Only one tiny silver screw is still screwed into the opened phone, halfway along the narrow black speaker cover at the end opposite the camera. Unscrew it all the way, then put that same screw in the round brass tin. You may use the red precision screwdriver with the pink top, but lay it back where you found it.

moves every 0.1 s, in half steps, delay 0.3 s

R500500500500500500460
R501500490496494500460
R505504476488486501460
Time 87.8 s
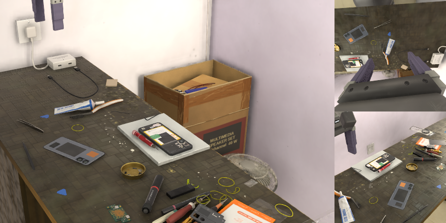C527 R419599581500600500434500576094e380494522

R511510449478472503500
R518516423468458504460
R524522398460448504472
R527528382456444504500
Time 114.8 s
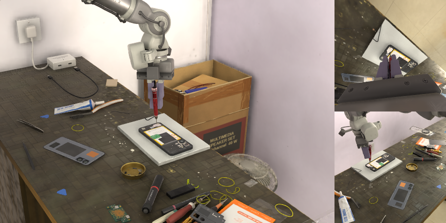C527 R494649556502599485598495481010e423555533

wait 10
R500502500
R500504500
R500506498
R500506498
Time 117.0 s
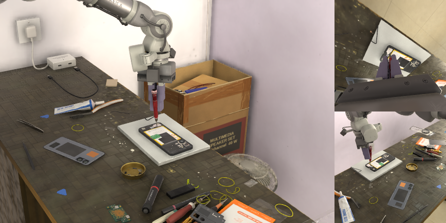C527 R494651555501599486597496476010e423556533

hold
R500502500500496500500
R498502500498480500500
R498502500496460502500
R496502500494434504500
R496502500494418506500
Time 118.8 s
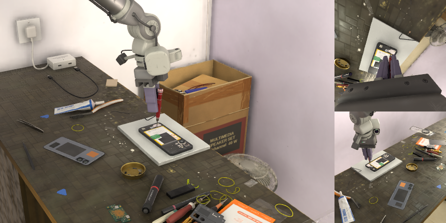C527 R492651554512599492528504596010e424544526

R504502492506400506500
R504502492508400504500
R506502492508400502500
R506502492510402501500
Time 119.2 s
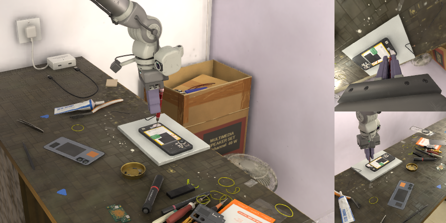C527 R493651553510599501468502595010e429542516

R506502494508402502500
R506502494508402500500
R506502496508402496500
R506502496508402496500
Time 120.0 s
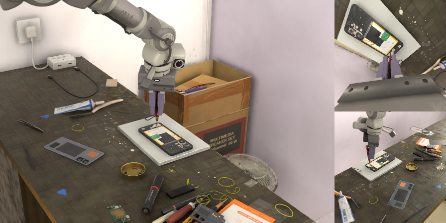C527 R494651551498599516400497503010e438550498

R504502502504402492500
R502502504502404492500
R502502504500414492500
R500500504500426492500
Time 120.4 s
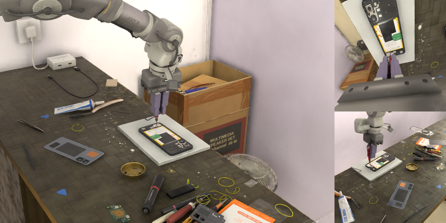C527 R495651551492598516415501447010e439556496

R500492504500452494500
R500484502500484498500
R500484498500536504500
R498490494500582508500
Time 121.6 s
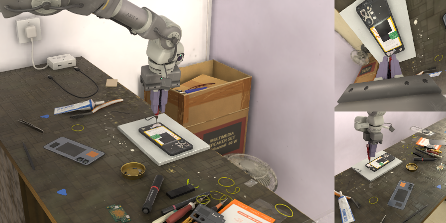C527 R495649551495598517403499476010e439552496

R492498506488626499500
R494498506488626499500
R494498508490628497500
R496498508490628495500
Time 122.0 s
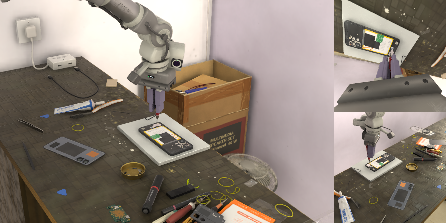C527 R494649552503599513414496550010e435544503

R497498510492628492500
R499500510492626492500
R499500510495626490500
R498500508497624490500e477528551
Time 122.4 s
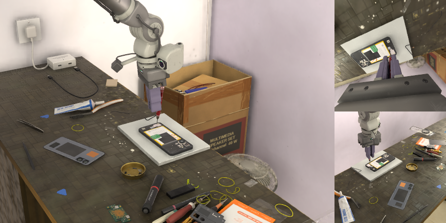C527 R493649553510600501474501596010e429540516

R500500506499624490500e484534541
R502500504501624490500
R504500504504624492500
R504500504506624492500
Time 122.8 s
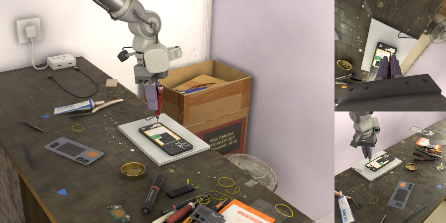C527 R492649555511599490548503587010e423544528

R506500500508624494500
R506500500508618496500
R504498498506582498500
R502500498504542498500
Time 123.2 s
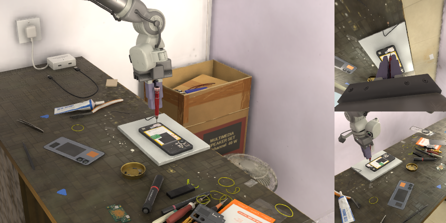C527 R493649555507599484595498530010e422551533

hold
hold
hold
hold
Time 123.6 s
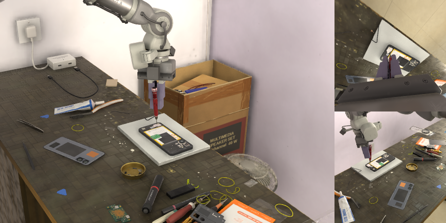C527 R494649555501599486597496476010e423555533

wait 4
R498502500
R498504500
R498506500
hold
R500504498
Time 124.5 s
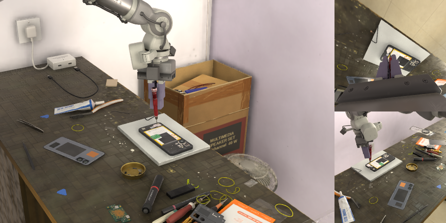C527 R494649555501599486597495475010e423555533

hold
R500504500
hold
hold
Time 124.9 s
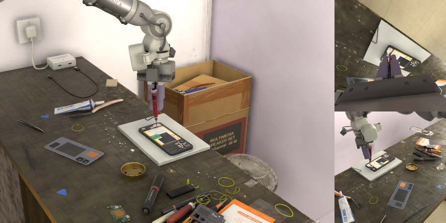C527 R494650555501599486597495475010e423556533

hold
hold
R498502500500496502500
R498502500498480502500
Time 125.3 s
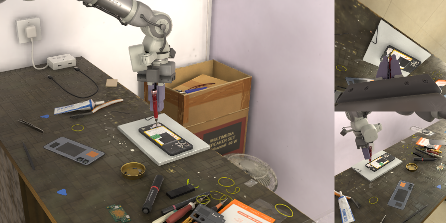C527 R494651555501599486597495475010e423556533

R496502500496460502500
R496502500494434502500
R494502500494416504500
R494502500494406506500
R496502498494404508500
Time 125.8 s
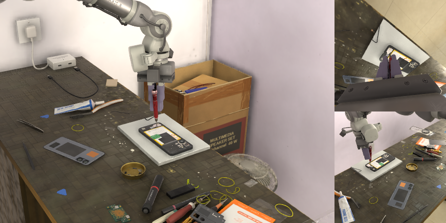C527 R494651555502599485599496485010e423556533

R496502498494404508500
R496502496496404508500
R496502496498402508500
R498500494499402510500
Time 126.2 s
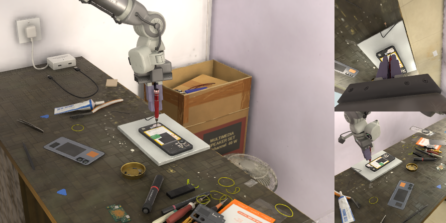C527 R493651555508598484592499538010e422552533

R498500492501402510500e522474457
R500500492502402508500e525476452
R500502492504402508500e527478442
R502502492504402508500
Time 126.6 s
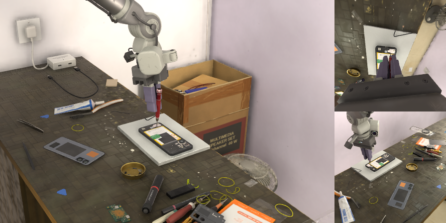C527 R492651555512599488555504583010e423546530

R502502492504402506500
R502502492506400506500
R504502492508400504500
R504502492508400504500
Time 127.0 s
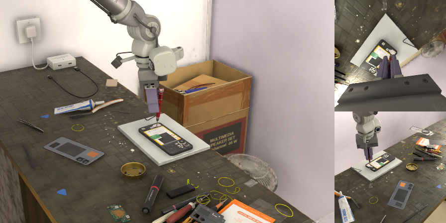C527 R492651554511599497498504600010e427542521

R506502492508402504500
R506502494508402502500
R506502494508402500500
R506502494510402497500
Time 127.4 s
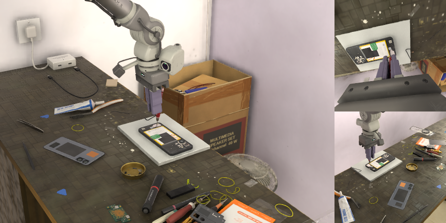C527 R493650553508599507441499581010e432542510

R506502496510402497500
R506502496508402496500
R506502498506402496500
R504502500506404494500
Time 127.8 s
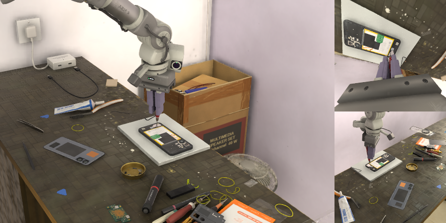C527 R494651552501599514406496533010e436546501

R504502500506404494500
R504502502506404492500
R502502502504402492500
R502502504501404490500
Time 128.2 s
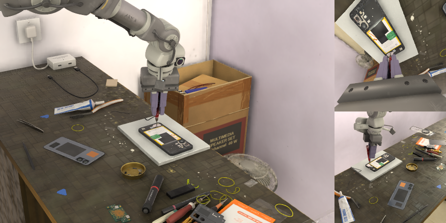C527 R495651551494598517403499474010e439553496

R502502504500412492500
R500500504500426492500
R500492502500452496500
R500484500500484498500
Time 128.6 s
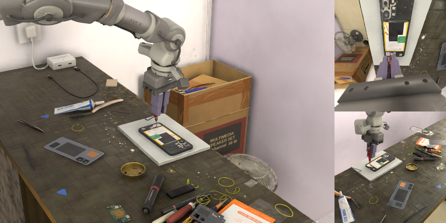C527 R495651552490598514435504425010e440559496

R500484498500536504500
R498490496500582508500e503478482
R498498496499612510500e499472476
R496498496499622510500
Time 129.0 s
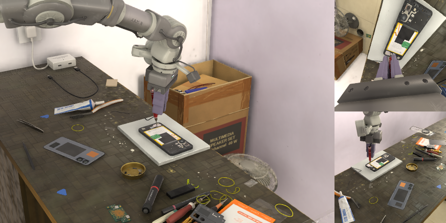C527 R496650552489599510463506407010e439560498

R494500496497624510500
R494498498494624508500
R494498500492624508500
R494498502490624507500
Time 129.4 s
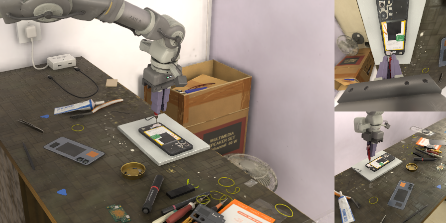C527 R495649551491598516419502442010e440556495

R494498502490626505500
R494498504488626501500
R492498506488626499500
R492498508488626497500
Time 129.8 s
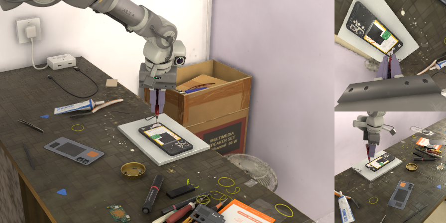C527 R494649551498599516401496514010e437548498

R494498508490628497500
R496498508490628495500
R497498510492628492500
R497500510491626490500
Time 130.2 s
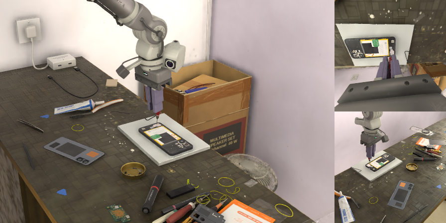C527 R493649552507600507439498579010e432541509

R498500508495626490500
R500500508497626490500
R502500506499624490500e484536541
R502500506501624490500
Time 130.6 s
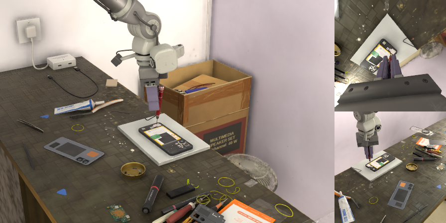C527 R492649554511599495512504599010e426541523

R504500504503624490500
R504500502506624492500
R504500500508624494500
R504500498508616496500
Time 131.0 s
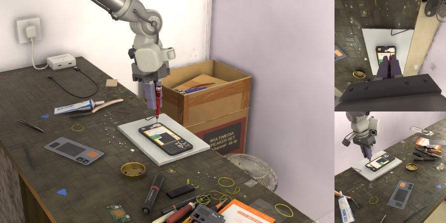C527 R493649555510598486577502563010e422547531

R504498498506582498500
R502500498504542498500
hold
hold
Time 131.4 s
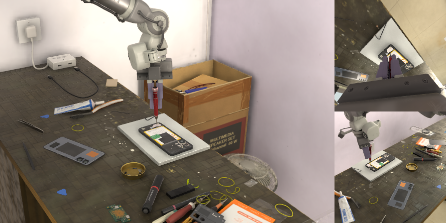C527 R494649555503599485600496493010e422554533

hold
hold
hold
hold
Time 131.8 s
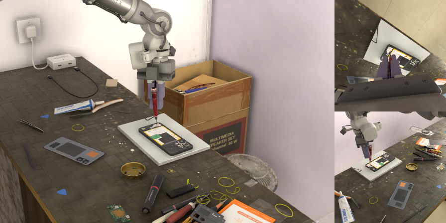C527 R494649555501599486597495475010e423555533

hold
hold
R500502500
R500504500
R500506500
R500506500
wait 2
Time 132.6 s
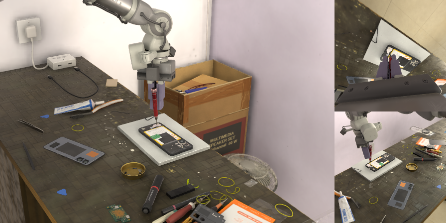C527 R494649555501599486597495475010e423555533

R498502500
hold
R498502500
hold
hold
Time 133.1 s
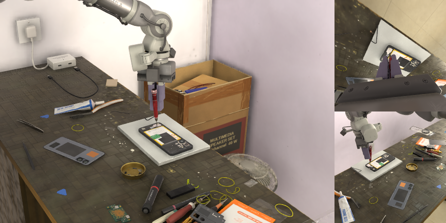C527 R494650555501599486597495475010e423556533

R500502498
R500502498500496502500
R498502500498480502500
R498502500496460502500
R496502500494434502500
R496502500492416504500
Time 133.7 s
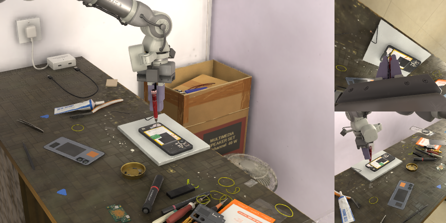C527 R494651555501599486597495476010e423556533

R496502500492406506500
R496502498494404506500
R496502496496404508500
R496502496496404508500
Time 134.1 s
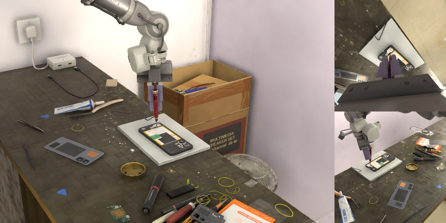C527 R493651555505599484599497509010e422554533

R498502496498402508500
R498502494498402508500
R498502494501402510500e521474455
R500502492501402510500
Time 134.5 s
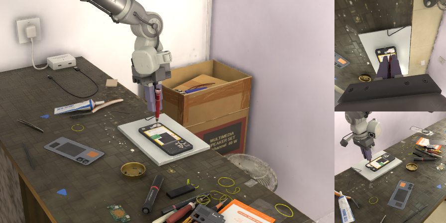C527 R493651555510598485578501563010e422549532

R500502492503402510500
R502502492504402508500
R502502492506402508500
R502502492506400506500
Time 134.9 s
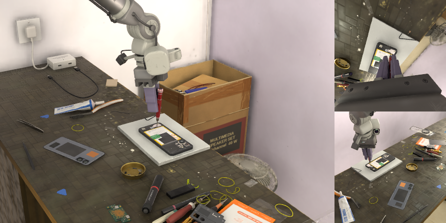C527 R492651554512599492528505596010e425544526

R504502492508400506500
R504502492508400504500
R504502492508402504500
R506502492510402501500
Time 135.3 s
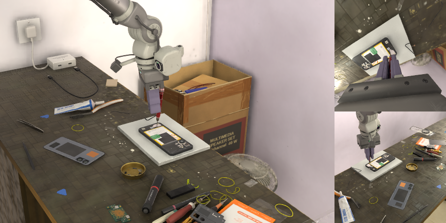C527 R493650553510599501469502595010e430542516

R506502494510402499500
R506502494510402497500
R506502496508402498500
R506502496508402496500
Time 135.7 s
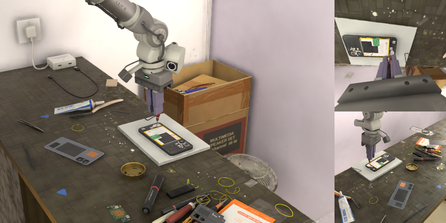C527 R493650552504599511420497560010e435544505

R506502498508402496500
R504502498508402494500
R504502500506404492500
R504502502504404492500
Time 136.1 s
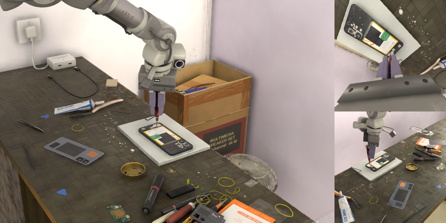C527 R494651551497599516400496504010e438550497

R504502502502404492500
R502502504502404492500
R502502504502412492500
R500500504500426492500
